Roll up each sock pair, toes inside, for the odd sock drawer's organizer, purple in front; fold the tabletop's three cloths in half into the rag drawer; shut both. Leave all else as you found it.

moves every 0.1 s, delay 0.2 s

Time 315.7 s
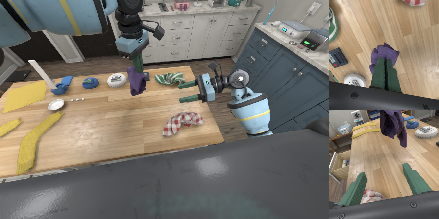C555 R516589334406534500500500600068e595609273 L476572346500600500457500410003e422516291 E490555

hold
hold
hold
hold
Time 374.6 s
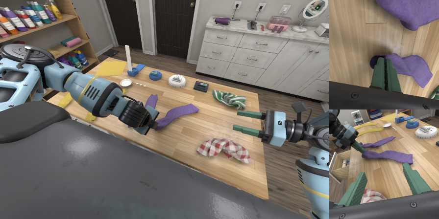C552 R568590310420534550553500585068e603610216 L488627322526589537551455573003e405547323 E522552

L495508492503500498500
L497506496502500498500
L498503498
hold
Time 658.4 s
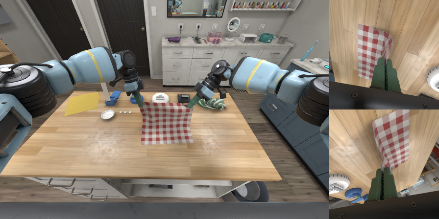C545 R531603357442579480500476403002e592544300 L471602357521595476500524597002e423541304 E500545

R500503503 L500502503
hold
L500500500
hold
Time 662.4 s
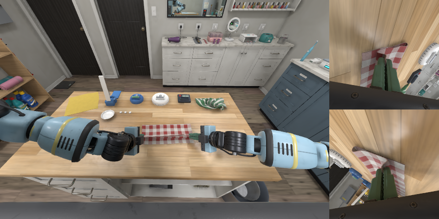C545 R533629331443563552500564423002e628569268 L472629329521575563500436577002e392552291 E500545

hold
R500498501499500500500 L499498502499500500500
R500496504498500500500 L499496504498500500500
R500493507496500500500e498496505 L500493507496500500500
R500491510494500500500e498495506 L500491509495500500500
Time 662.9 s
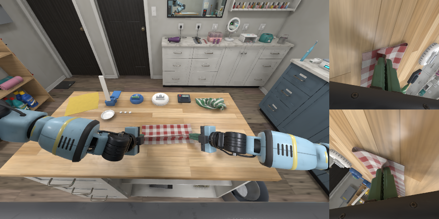C545 R533629332442563552500564423002e628568269 L472629329521576562500437577002e392550291 E500545

R500490512493500500500e496493508 L499489511493500500500
R500489512493500500500e495488511 L499488511493500500500
R501488512493501499500 L500488511493500500500
R501489512493500499500 L500489511493500500500e504480502
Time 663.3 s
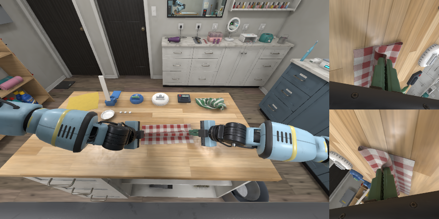C545 R533625336442567546500557418002e627565272 L472625333521581555500443582002e393544292 E500545

R500488513493500500500 L500488512493500500500
R501489512493500500500 L500489512492500500500
R501490512493500500500 L500489512492500500500
R500489512492500500500 L499488511492500500500
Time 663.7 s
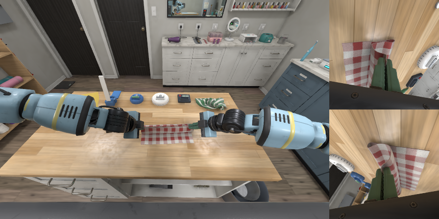C545 R533620341442572539500548412002e624559277 L472620338521586547500452588002e395536293 E500545

R500489512492501499500 L499489511492500500500
R501489512492501499500 L500489512492500500500
R501489513492500500500 L500489512492500500500
R500489512492500500500 L500489512492500501500
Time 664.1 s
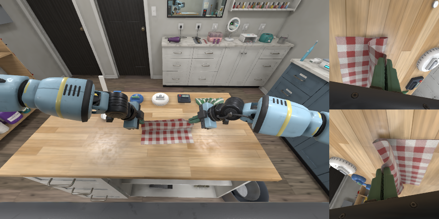C545 R533615346443576531500537407002e621556281 L472615343521591536500463593002e398531294 E500545

R500490512492500500500 L499489512492500501500
R501489512493500500500 L499489512493500500500
R501491511493500500500 L500491510493500500500
R500492509494501499500 L500493508494500500500
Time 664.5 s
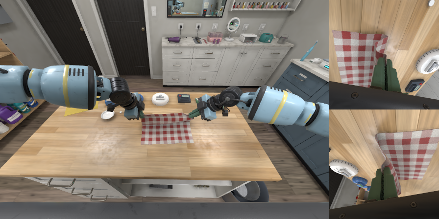C545 R533610352442579521500526403002e616555286 L472610349521595525500474597002e401530295 E500545

R500496506496500499500 L500496505496500500500
R501500502498500500500 L499500502498500500500
R501504497500500500500 L499504497501500500500e500498500
R501507494503500500500 L500507494503500500500e497496498
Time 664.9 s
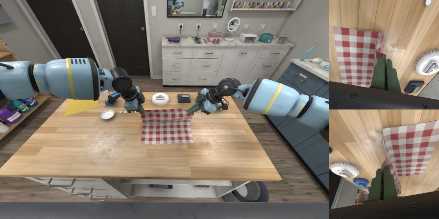C545 R533608355443581515500519402002e613554288 L472608352521596518500481598002e403531296 E500545

R500508492506500500500 L500508492506500500500
R500509491507500500500 L499508491507500500500
R500509490508500499500 L499508490508500500500
R501509490508501500500e510499491 L500509490508500500500
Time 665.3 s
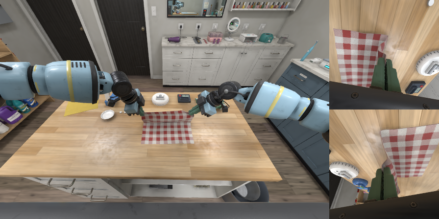C545 R533610352442579520500524403002e616555285 L472611349521595524500476597002e401530295 E500545

R501509489508500500500 L500510490507500500500
R501509490508500500500 L499510489507500500500
R501510490507500500500 L499510489508499500500
R501509490507500500500 L500509490508499500500
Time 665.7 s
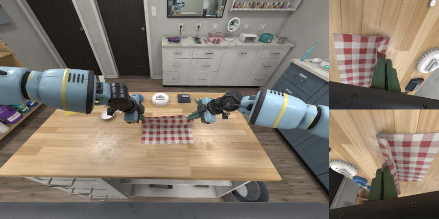C545 R533614348442577528500534406002e620556282 L472614345521592533500466594002e399530294 E500545

R501510490507500499500 L500509491507500500500
R501509491507500499500 L499508491507500500500
R500508491507500500500 L499508491506500500500
R500509491506500500500 L500508492506500500500
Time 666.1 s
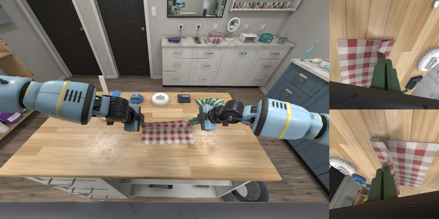C545 R533618344443574536500544410002e623558279 L472619341521588543500456590002e397533293 E500545

R501509491506500500500 L500508492506500501500
R501508492506500500500 L500508492506500501500
R500508491506500500500 L500508492506500500500e498511500
R500508491505500500500 L499508492506500500500e498511499
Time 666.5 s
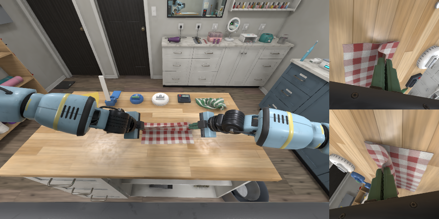C545 R533622340442570543500552415002e625562275 L472622337521583551500448585002e395538293 E500545

R500508492505501500500 L499507492505500500500e498511499
R500506493505501500500 L500507493504500500500e498511499
R501508493503500499500e503516490 L500508493504500500500e499511500
R501505495503500499500e502514490 L500505494
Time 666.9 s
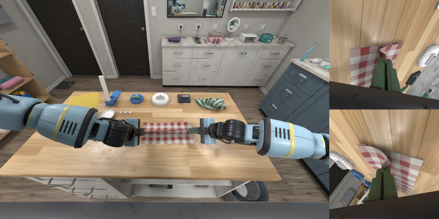C545 R533625337442566549500559419002e627567272 L472625334521579558500441581002e394543293 E500545

R500506494502500500500e502512491 L499505494502500500500
R500504495502500500500e502510491 L500504495502500500500
R500505495502500500500e501510492 L500505496502500500500
Re501507494 L500502497
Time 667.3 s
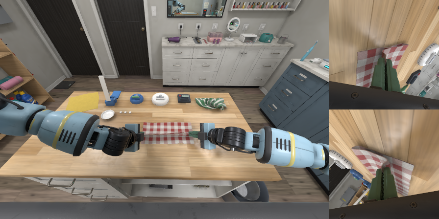C545 R533628333443564551500563422002e628574267 L472628330521576561500437578002e394547293 E500545

R501502499
hold
hold
hold
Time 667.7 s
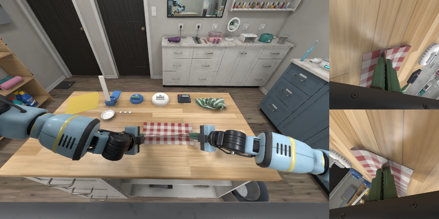C545 R533629333442563552500564423002e628576265 L472629329521575563500436577002e394548293 E500545

R500500499 L499500499501500500500
R500500497e501505495 L499501498
R501500495501500500500e501508492 L500501497501500500500
R501500494502500500500e502508491 L500500496502500500500
R501501494e502507492 L500500495
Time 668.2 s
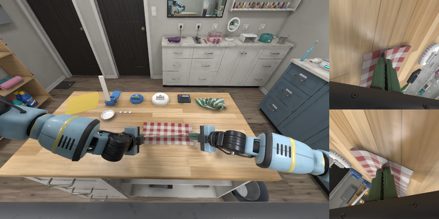C545 R533629332442563552500564423002e628577264 L472629329521575563500435576002e394549292 E500545

R501501494501501500500e501507492 L499501496502500500510
R501500494501501500500e501506491 L499500497502500500508
R500500493502500500510e501506492 L500499497501500500508
R499500494501500500508e501506493 L501499497
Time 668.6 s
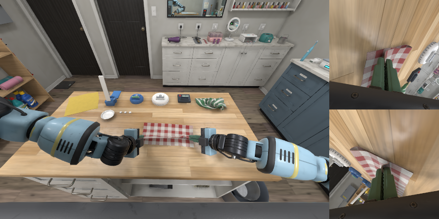C545 R533630329443562554500566425002e629580260 L472630327521573565500433574012e393550292 E500545

R500500496500500500508e500506495 L501499497500500500510
R500497498e500504495 L500497497500500500500
R500499496500500500509e501504495 L499497496499500500500
R500497496500500500500e501502495 L499495495498500500500
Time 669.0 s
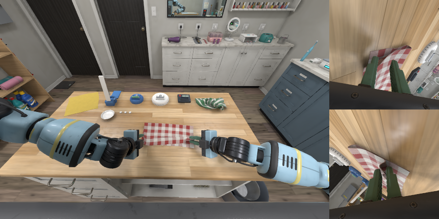C545 R533629327443561555500567426019e629582257 L472629326521573565500433574024e393550292 E500545

R502496494498500500500e503500495 L499494493497500500500
R504493493498500500500e504497495 L499492492497500500500
R505493491497500500500e506496494 L498493491497500500503
R505491492497500500500 L497491493496500500500
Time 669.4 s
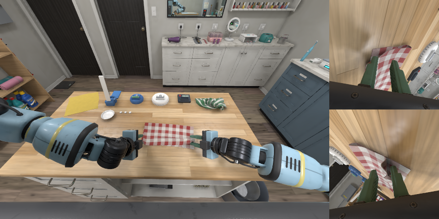C545 R534628325443562554500566425025e630583256 L472627324521574564500435576024e392549292 E500545

R505491492495500500503 L496489495494500500500
R507487496492501498500 L496486497491500500500
R509482499489502497500 L494482500488500501500
R509478501486503495500 L493480502486500501500
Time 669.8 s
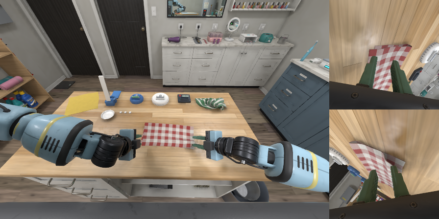C545 R536624321443564551500562422028e632580254 L470623320521578559500440580027e390544290 E500545

R510476502484503494500 L493478502484500500503
R510476503484503494500 L493478501484500500500
R510476503484503494503 L493479501486500500500e498474492
R508480502486502495500 L495484501489500500500e499481494
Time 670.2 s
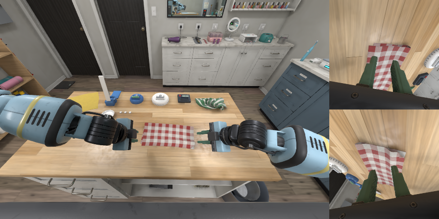C545 R541614321451579537500543410028e632571261 L467613321520590539500460592030e387529286 E500545

R505486501490501496500 L497489500492500500500e499489496
R502493500495501498500 L498494500495500500500
R501498500
hold
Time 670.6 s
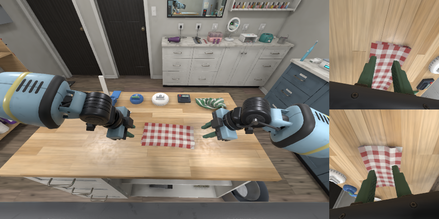C545 R544607322458587524500526404031e630568266 L465607321521594526500473596030e387523284 E500545

hold
hold
hold
R504501504501499498500
R509502509501497496500
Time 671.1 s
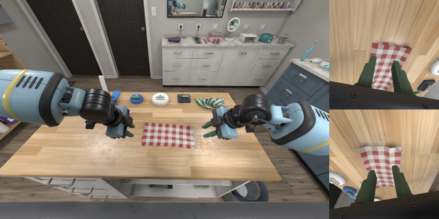C545 R544607322458588523500526403031e630568266 L465607321521595525500474597030e387523284 E500545

R516503517502494493500
R523504523503492489500
R527505527503490487500
R529505529503489487500e494492511
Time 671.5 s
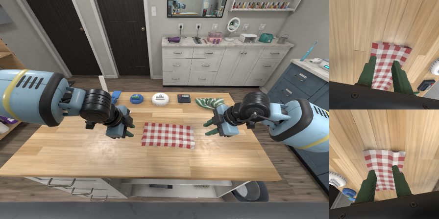C545 R549608328463590523508528404031e629567268 L465607321521595525500474597030e387523284 E500545

R529504530504490487500e494492511
R530504530504490486500
R529505530504490486500
R529504531504489486500
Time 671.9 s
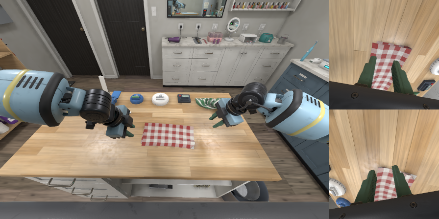C545 R561610340478595524528529409031e626564273 L465607321521595525500474597030e387523284 E500545

R529504530504489486500
R529503530504490486503
R529503530504490486500
R529503530504490487500
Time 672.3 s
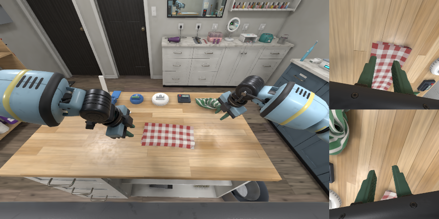C545 R572611352492596526547527416031e623563277 L465607321521595525500474597030e387523284 E500545

R529504530504490487500
R528503531505490486500
R528503531505489486500
R528502531504489487500
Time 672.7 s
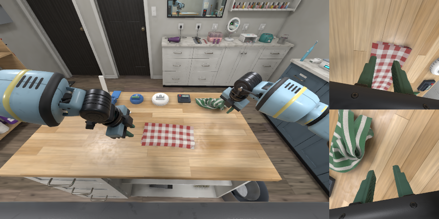C545 R585613366506595531564520425034e619562281 L465607321521595525500474597030e387523284 E500545

R527502529504490487500
R524502526504491488500
R518502520503494491500
R512500514502496494500
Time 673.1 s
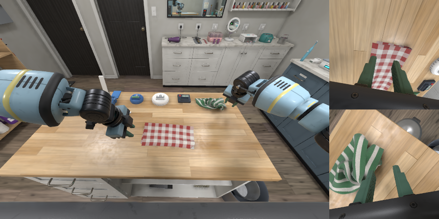C545 R599614380521589540579509439034e613561287 L465607321521595525500474597030e387523284 E500545

R505500507
hold
hold
hold
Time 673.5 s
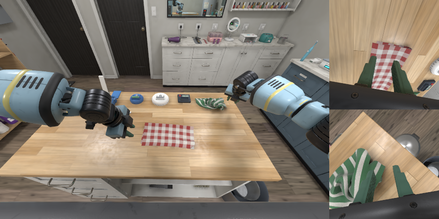C545 R603614385525587543582504443034e611561288 L465607321521595525500474597030e387523284 E500545

hold
R500507503500499500500
R500514506499498499495
R499523508497497499500
R499528510496496499500
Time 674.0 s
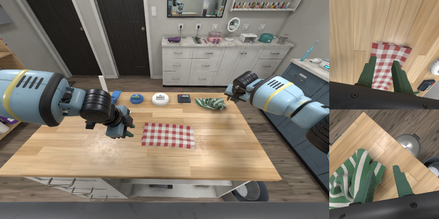C545 R603615386525587543583504444034e610561289 L465607321521595525500474597030e387523284 E500545

R499526508497497499500
R499519505499498499500
R500514502
R500512500
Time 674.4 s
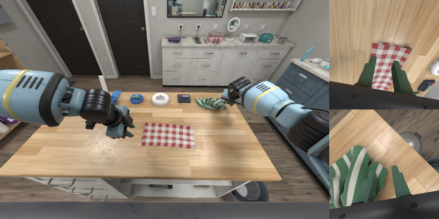C545 R603626390524588540585500448029e602565293 L465607321521595525500474597030e387523284 E500545

R500510500
R500509500
R500507500 L500500500
R500505500
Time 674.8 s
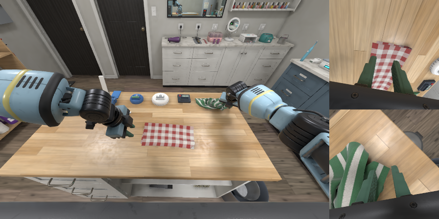C545 R603632390524588540586500448029e599568294 L465607321521595525500474597030e387523284 E500545

hold
R500505499499500500493
R501505500
R501505500499500500486
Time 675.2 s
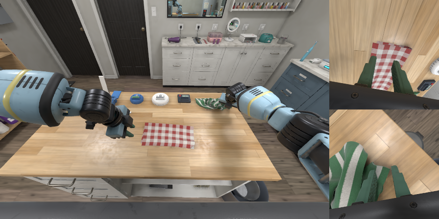C545 R603633391524588541586500448028e599568294 L465607322521595525500474597030e387523285 E500545

R502505500
R503505500499500500493
hold
R504505500499500499495
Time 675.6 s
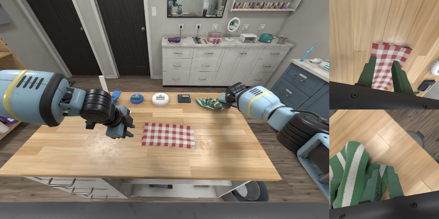C545 R602633391524588541586501449008e598568294 L465607322521595525500474597030e387523285 E500545

hold
R503505500
hold
hold
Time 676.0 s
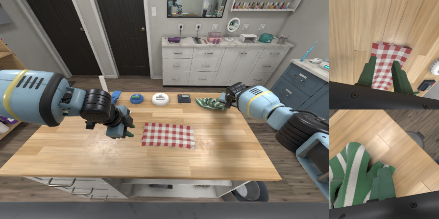C545 R603633392524588541586501449000e598568294 L465607322521595525500474597030e387523285 E500545

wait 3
R503502499
R503498499500501500510
R504493498500501500509
R504487498500500500523
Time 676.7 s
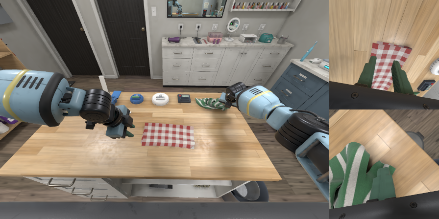C545 R603632391524588541586500449000e598568294 L465607321521595525500474597030e387523284 E500545

R504484498
R503486498500500500525
R503490499
R502493500
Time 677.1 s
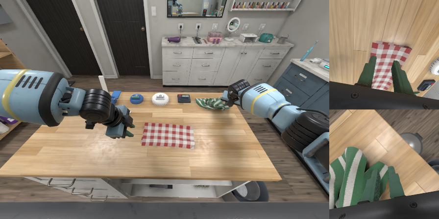C545 R605627390524588541586500449031e602566293 L465607321521595525500474597030e387523284 E500545

R502496499
hold
R500500500
hold
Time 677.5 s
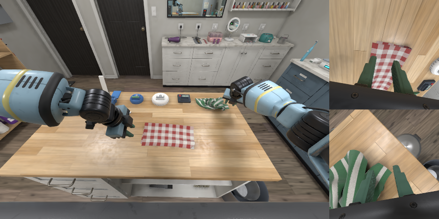C545 R605624390524588541586500449034e603565292 L465607321521595525500474597030e387523284 E500545

hold
hold
R499503501499502500497
R498506502498505501493
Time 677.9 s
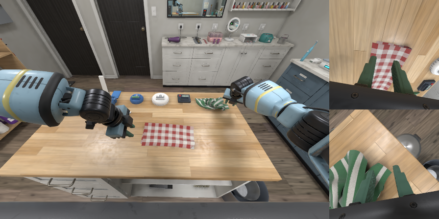C545 R605624390524588541586500449034e603565292 L465607321521595525500474597030e387523284 E500545

R496509504497508502500
R496512505497509502500
R495513504497508502500
R497513502498506502500
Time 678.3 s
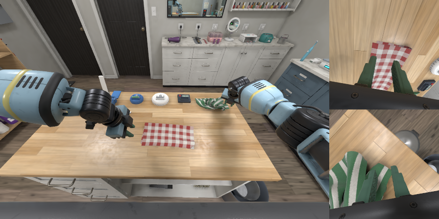C545 R604627391526590535581500441027e597565295 L465607321521595525500474597030e387523284 E500545

R498511500
R500510499499501500497
R500507500
R500505499500500499500e499502500
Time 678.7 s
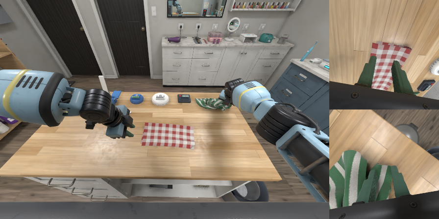C545 R603633393526591531576501436024e581566301 L465607321521595525500474597030e387523284 E500545

Re507504498
R501505499499500500495
R501505499499500500500e496502501
R502505499499500499494e500502500
